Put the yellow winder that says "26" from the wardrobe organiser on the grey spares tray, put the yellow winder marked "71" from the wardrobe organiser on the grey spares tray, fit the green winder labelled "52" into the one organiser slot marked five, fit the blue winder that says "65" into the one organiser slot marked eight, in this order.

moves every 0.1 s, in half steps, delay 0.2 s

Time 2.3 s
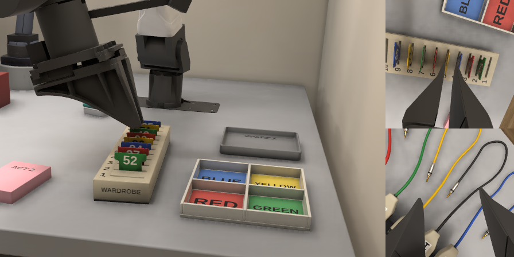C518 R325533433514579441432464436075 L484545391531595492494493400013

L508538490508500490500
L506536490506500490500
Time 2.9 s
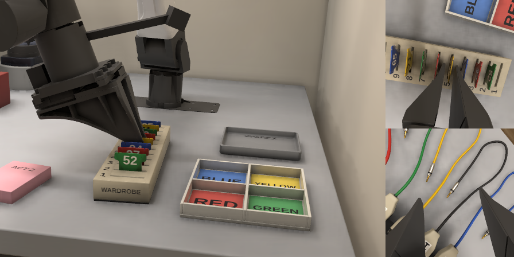C518 R325533433514579441432464436075 L484551391535594498494500400013

L501514489499502494500
L502514491
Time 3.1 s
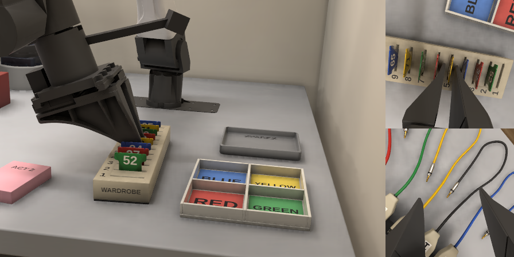C518 R325533433514579441432464436075 L484552391535594498494501400013

hold
hold
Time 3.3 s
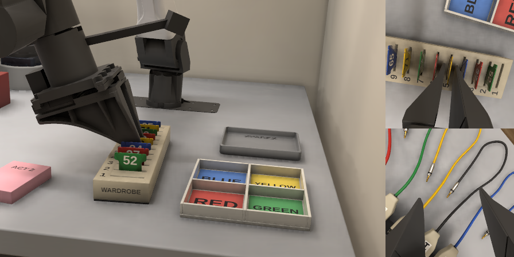C518 R325533433514579441432464436075 L484552391535594498494500400013

L504512493501500496487
hold
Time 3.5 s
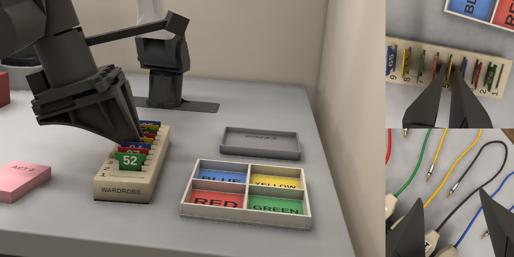C518 R325533433514579441432464436075 L484552391535594498494500400013

hold
hold
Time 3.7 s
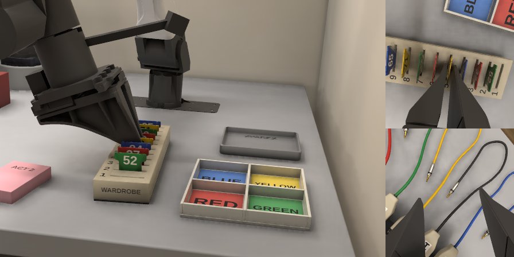C518 R325533433514579441432464436075 L485552391535594498494500400001

L501508494499502496500
L501486496497502497500
L502464500495502497500
L503448503497500497500
L506432509499500496500
L510412516503500495500
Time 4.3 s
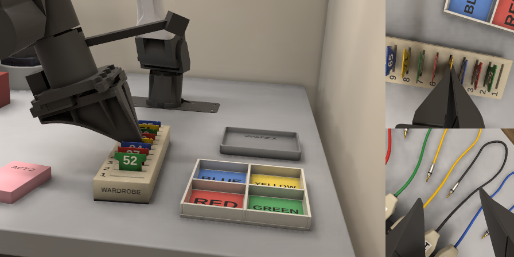C518 R325533433514579441432464436075 L485552391535594498494501400001

L512398522505500495500
L509402510499500496500
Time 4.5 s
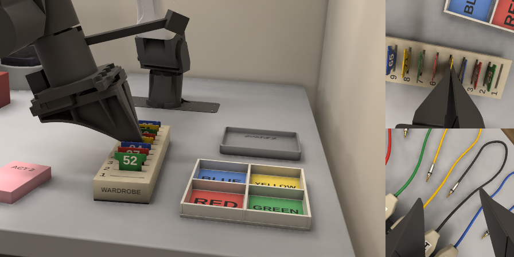C518 R325533433514579441432464436075 L485549391535593499494501400001

L501418494492500500500
L499438488488500501500
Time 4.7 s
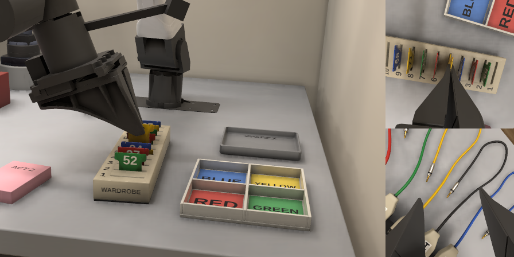C518 R325533433514579441432464436075 L485546392536593499494501400001

hold
hold
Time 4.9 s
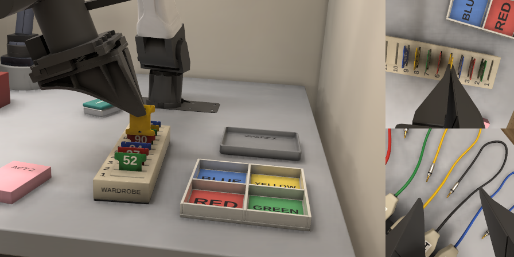C518 R325533433514579441432464436075 L485540391536593499494501400001

hold
L518478491484502500500
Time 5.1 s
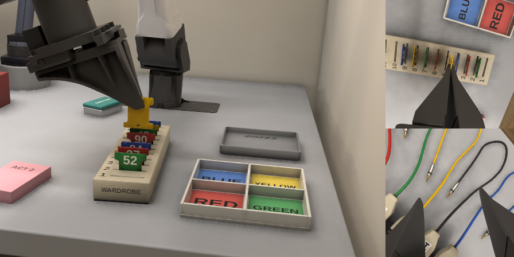C518 R325533433514579441432464436075 L484539391535594498494500400001

L537486491475504500500
L563488505465506500500
L589492526461506499500
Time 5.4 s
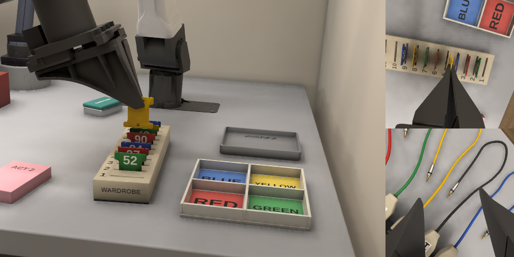C518 R325533433514579441432464436075 L485538391535594497494499400001

L607494542458508498500
L613494548458508498500
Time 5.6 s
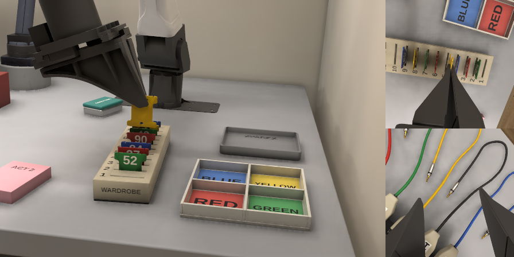C518 R325533433514579441432464436075 L489539393534594492493494400001

L609498551457510500500
L602504547458510504500
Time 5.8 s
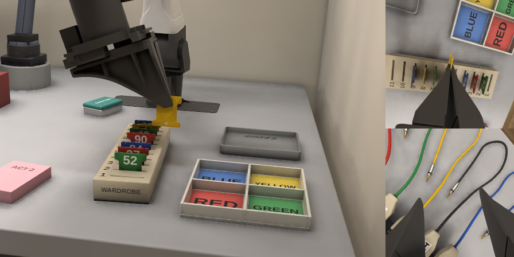C518 R325533433514579441432464436075 L497539399534593486494487401001

L593510533457510502500
L577516518459510502500
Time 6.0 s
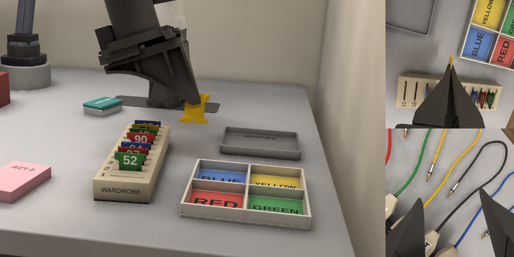C518 R325533433514579441432464436075 L506540406534592479495479402001

L549532523474506502500
L525542533491502504500
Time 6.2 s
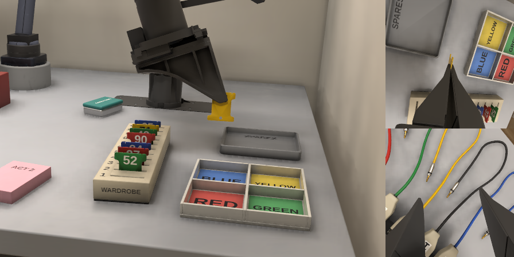C518 R325533433514579441432464436075 L515541411534590472496471404001

L506536525499502504500
hold
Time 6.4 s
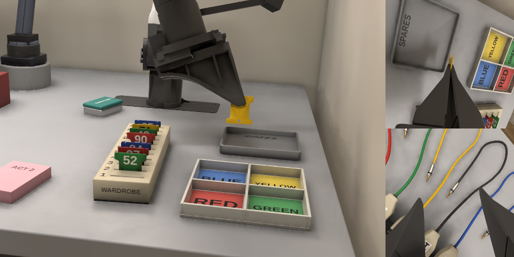C518 R325533433514579441432464436075 L519543415535588467497466406001

L497510503497502505500
hold
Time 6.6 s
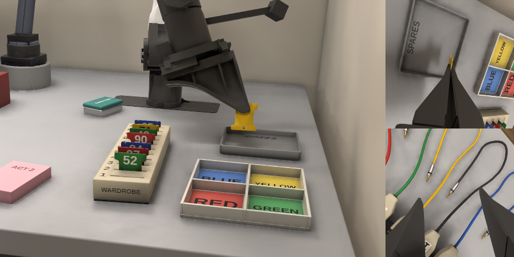C518 R325533433514579441432464436075 L520546417534589469497468405001

hold
L500516492
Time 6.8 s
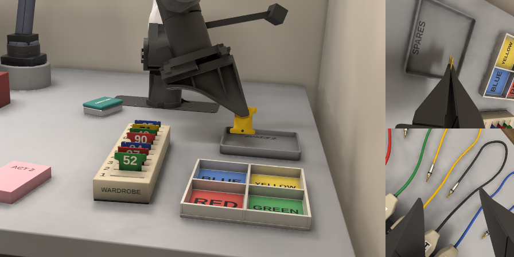C518 R325533433514579441432464436075 L520547418534589470498469405001

L503528489495504503500
L504538491
L505544497499502504500
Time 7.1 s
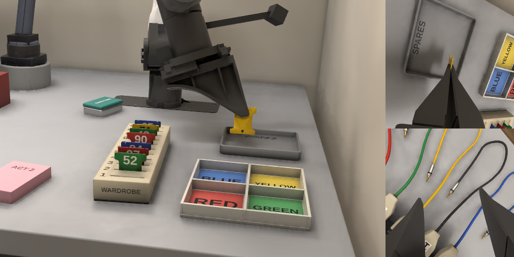C518 R325533433514579441432464436075 L520547418534589469498468405001

L502538500
L500528498501502504540
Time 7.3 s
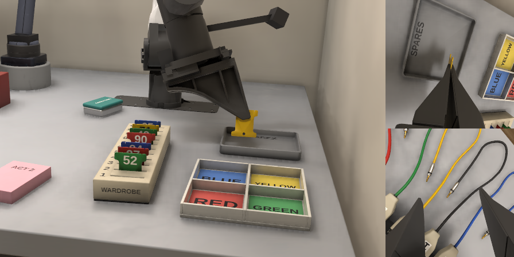C518 R325533433514579441432464436075 L521549418534589469498467406001

L497520497501502504540
L497516497501502504540
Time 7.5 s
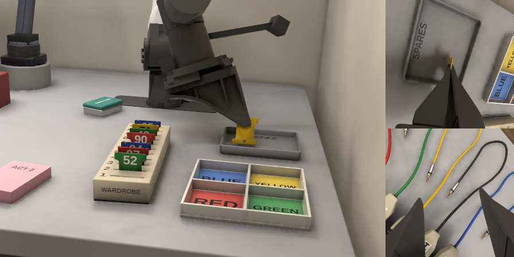C518 R325533433514579441432464436075 L521551418534589470498468405001

L498516499501502504538
hold
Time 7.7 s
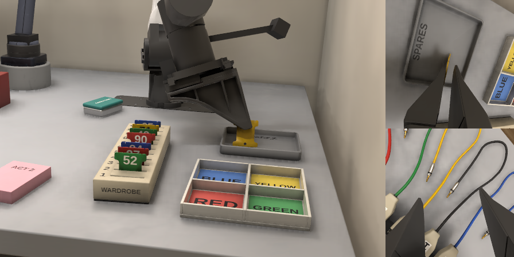C518 R325533433514579441432464436075 L521552418534589469498468405033

L498512499
hold
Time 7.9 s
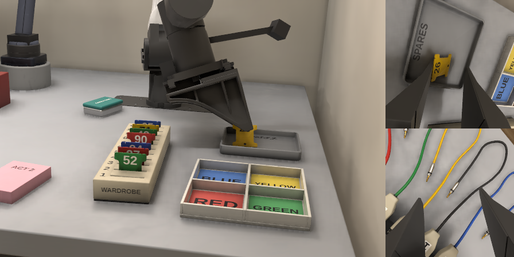C518 R325533433514579441432464436075 L521552418534589470498468405053

hold
hold
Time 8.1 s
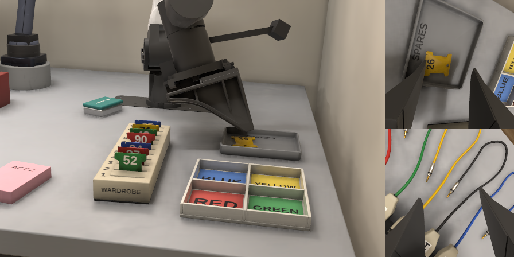C518 R325533433514579441432464436075 L521552418534589469498468405060

L498486517506496501500
L496462532512488499460
L476440529516484498460
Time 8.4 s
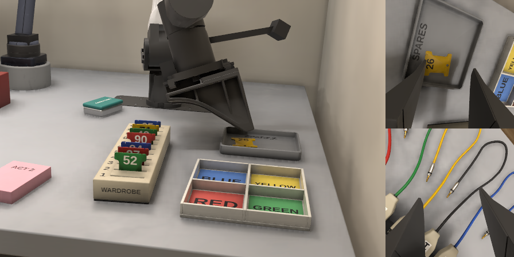C518 R325533433514579441432464436075 L521552418534589469498468405060

L451424512516482498460
L420434483514486499479
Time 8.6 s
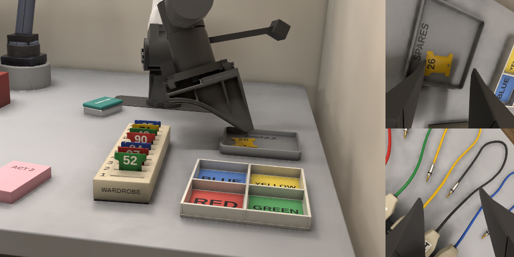C518 R325533433514579441432464436075 L521552419533590471499470405056

L394464470519488502500
L374498473527492508500
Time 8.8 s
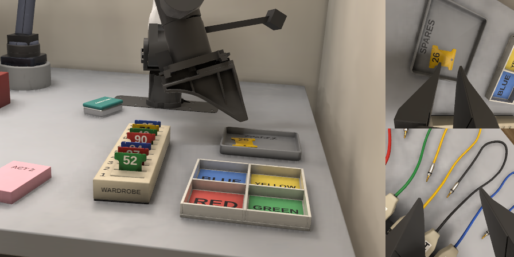C518 R325533433514579441432464436075 L516545417533591474500472404013

L367514477531496511500
L375512477527498510500
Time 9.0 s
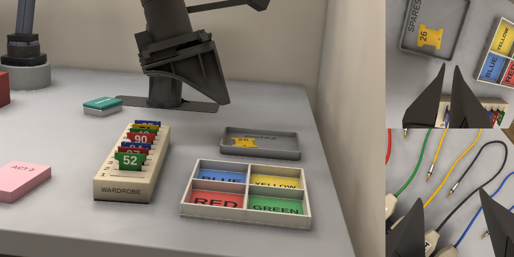C518 R325533433514579441432464436075 L509542414532591475500473404013

L389512474525500508500
L417516479520502505500
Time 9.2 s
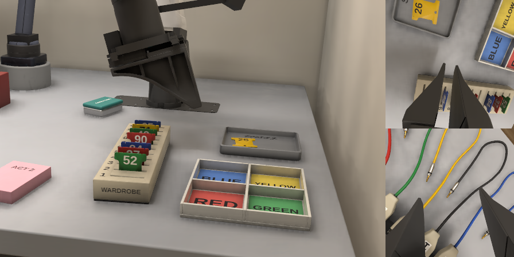C518 R325533433514579441432464436075 L497544410530594482498482402013

L446520489519502502500
L469516499
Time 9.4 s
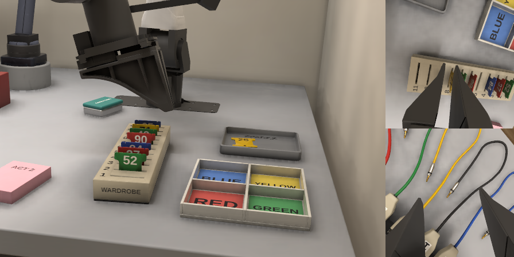C518 R325533433514579441432464436075 L489544406528595485496486401013

hold
L489504505
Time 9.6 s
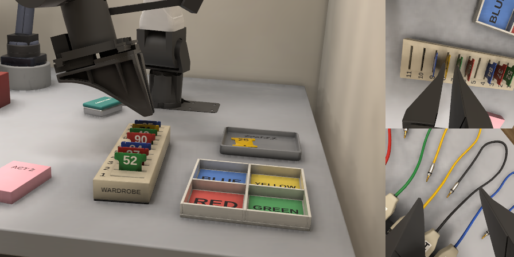C518 R325533433514579441432464436075 L485546405528595487495488401013

hold
L492502502
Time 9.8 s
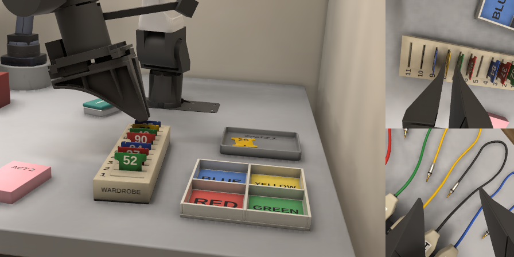C518 R325533433514579441432464436075 L484547405529595490495491401013

L499510496503500495500
L506520490501500489500
L507532488503500489500
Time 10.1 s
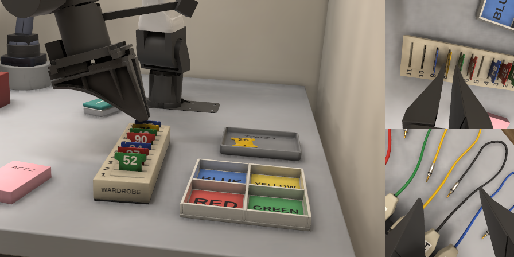C518 R325533433514579441432464436075 L485547405529595490495491401013

L507536488505500488500
L505530488
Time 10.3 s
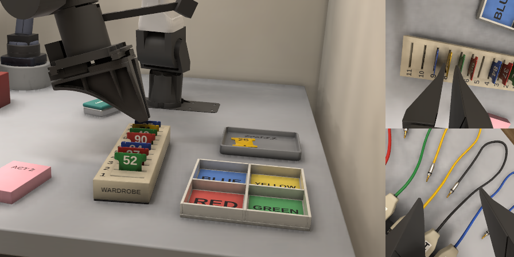C518 R325533433514579441432464436075 L485547405529595491495492400013

L503522489
L504514491499500494500
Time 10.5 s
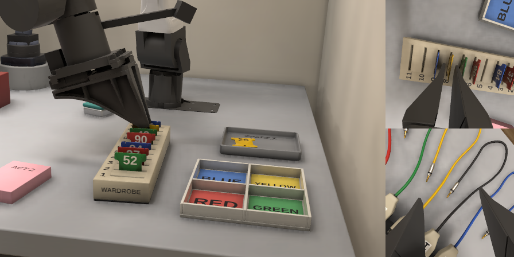C518 R325533433514579441432464436075 L485550405532595494495495400013

hold
L504510493501500494500
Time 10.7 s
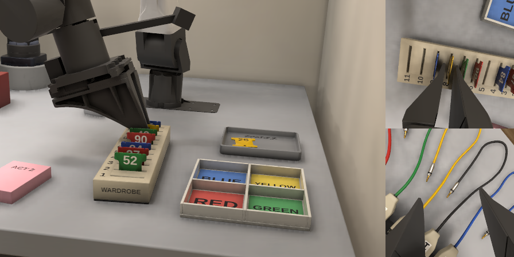C518 R325533433514579441432464436075 L485551405532595494495496400013

L504510493
hold
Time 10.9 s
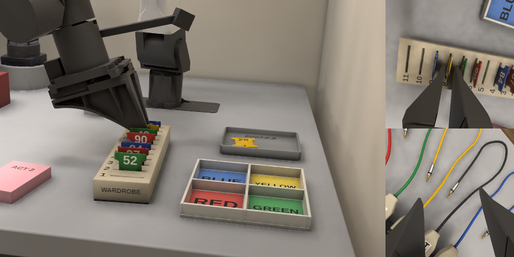C518 R325533433514579441432464436075 L485552405532594494495496400013

L504506493499500494487
hold
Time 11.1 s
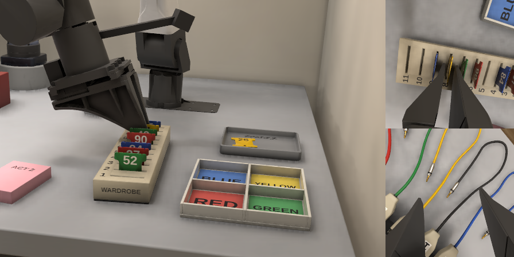C518 R325533433514579441432464436075 L485552405533594495495497400013

hold
hold
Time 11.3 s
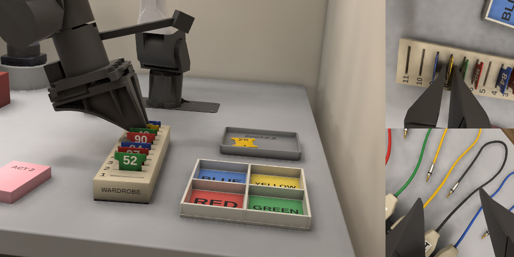C518 R325533433514579441432464436075 L485552405533594495495497400001

L504502493
L505484495497500497500
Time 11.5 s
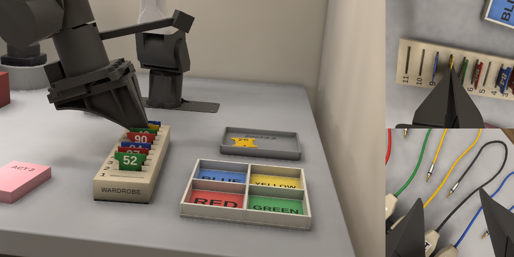C518 R325533433514579441432464436075 L485552405533594495495497400001

L508464498
L509450504499502496500
L511436510501502496500
L513418518504502493500
L515408521506502492500
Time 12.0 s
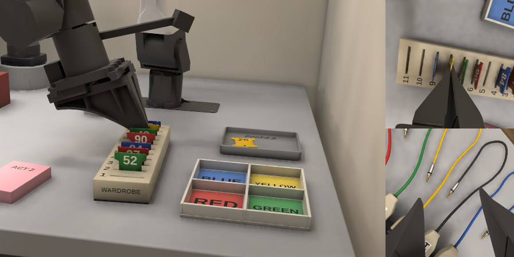C518 R325533433514579441432464436075 L486551405533594496495497400001

L511412510501500496500
L504426493491500498500
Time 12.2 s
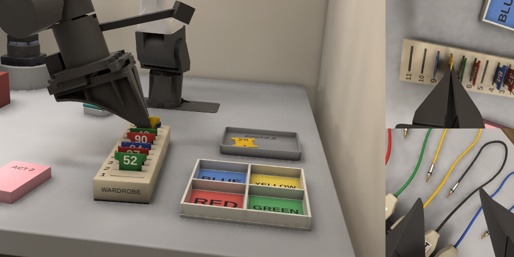C518 R325533433514579441432464436075 L486547405533594496495497400001

L501444487488500501500
L501460487
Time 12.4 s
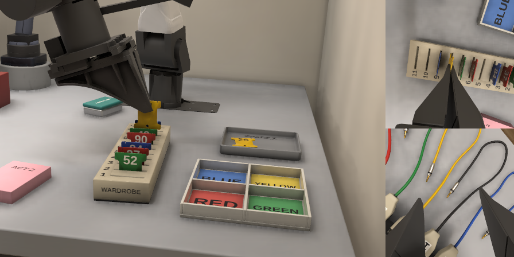C518 R325533433514579441432464436075 L486542406534594497495499400001

L504470493
L505474495
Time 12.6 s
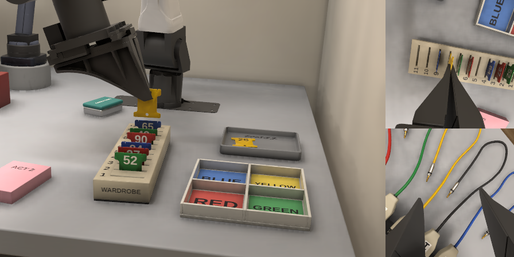C518 R325533433514579441432464436075 L486539405533594495495497400001

L509476494
L528482487487502497500
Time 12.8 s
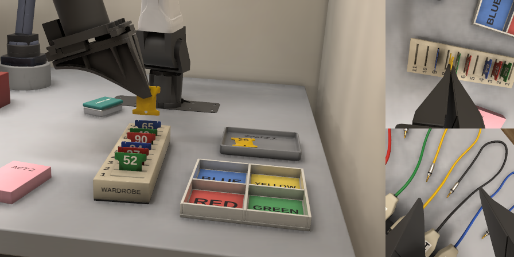C518 R325533433514579441432464436075 L486539405533594495495496400001

L553488481479500497500
L588490482470498497500
L617494492466496494500
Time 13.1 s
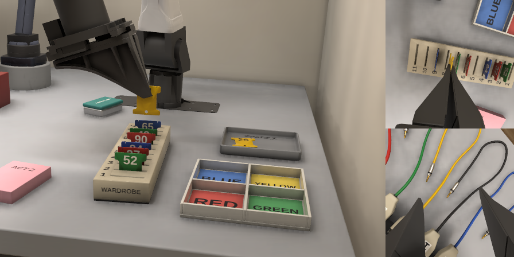C518 R325533433514579441432464436075 L487539404532594493495495400001

L635494498464494495500
L642494500461494493500
